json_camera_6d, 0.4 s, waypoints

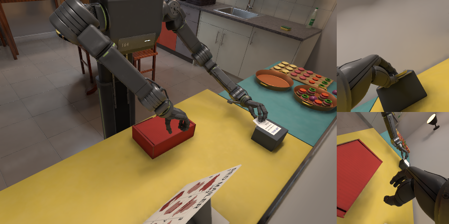R 27 64 828, 3 84 55, 83 -33 46, 33, tips 13 16 105, 17 62 105, 3 62 105, -10 63 102, -23 65 92. L 440 40 1057, 16 95 -27, -47 32 82, 0, tips 13 -37 103, 19 -46 105, 4 -49 105, -11 -50 101, -23 -46 92. Base. Camera 718, 8 -79 -61
{"right": {"position": [0.027, 0.064, 0.828], "rotation": [-0.562, -0.439, 0.702, 0.827, -0.328, 0.457], "gripper": 0.033, "thumb": [0.013, 0.016, 0.105], "index": [0.017, 0.062, 0.105], "middle": [0.003, 0.062, 0.105], "ring": [-0.010, 0.063, 0.102], "little": [-0.023, 0.065, 0.092]}, "left": {"position": [0.440, 0.040, 1.057], "rotation": [-0.868, 0.007, -0.497, -0.469, 0.320, 0.823], "gripper": 0.000, "thumb": [0.013, -0.037, 0.103], "index": [0.019, -0.046, 0.105], "middle": [0.004, -0.049, 0.105], "ring": [-0.011, -0.050, 0.101], "little": [-0.023, -0.046, 0.092]}, "base": [0.000, 0.000, 0.000]}

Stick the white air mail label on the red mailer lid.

{"right": {"position": [0.027, 0.064, 0.828], "rotation": [-0.562, -0.439, 0.701, 0.827, -0.327, 0.458], "gripper": 0.034, "thumb": [0.013, 0.016, 0.105], "index": [0.017, 0.062, 0.105], "middle": [0.003, 0.063, 0.105], "ring": [-0.011, 0.063, 0.102], "little": [-0.023, 0.065, 0.092]}, "left": {"position": [0.440, 0.040, 1.057], "rotation": [-0.866, 0.004, -0.500, -0.474, 0.315, 0.823], "gripper": 0.000, "thumb": [0.014, -0.049, 0.098], "index": [0.017, -0.034, 0.101], "middle": [0.004, -0.043, 0.103], "ring": [-0.010, -0.049, 0.101], "little": [-0.022, -0.044, 0.091]}, "base": [0.000, 0.000, 0.000]}
